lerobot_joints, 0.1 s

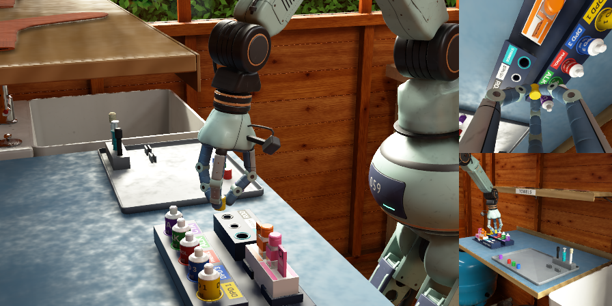R joints -25 31 94 -9 41 30, 511 222 107, 15 1 -99, 99 2 15, 14, tips 0 -16 146, 13 7 146, -12 7 146. Torso joints 286. Base. Camera 778 1164 512, -27 -91 -32, -96 29 -1
{"j1.pos": -24.6, "j2.pos": 31.1, "j3.pos": 93.9, "j4.pos": -9.5, "j5.pos": 40.9, "j6.pos": 29.8, "grip.pos": 10, "thumb_x.pos": 0.0, "thumb_y.pos": -16.2, "thumb_z.pos": 145.8, "index_x.pos": 12.8, "index_y.pos": 7.5, "index_z.pos": 146.1, "middle_x.pos": -12.0, "middle_y.pos": 6.7, "middle_z.pos": 146.0, "t1.pos": 286.5, "forward.pos": 0.0, "left.pos": 0.0, "turn_left.pos": 0.0}

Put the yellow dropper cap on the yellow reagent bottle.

{"j1.pos": -28.4, "j2.pos": 36.6, "j3.pos": 82.4, "j4.pos": -8.7, "j5.pos": 47.3, "j6.pos": 32.4, "grip.pos": 0, "thumb_x.pos": 0.0, "thumb_y.pos": -4.2, "thumb_z.pos": 140.3, "index_x.pos": -2.6, "index_y.pos": -1.4, "index_z.pos": 137.5, "middle_x.pos": 3.0, "middle_y.pos": -1.8, "middle_z.pos": 137.5, "t1.pos": 286.5, "forward.pos": 0.1, "left.pos": -0.1, "turn_left.pos": 0.0}
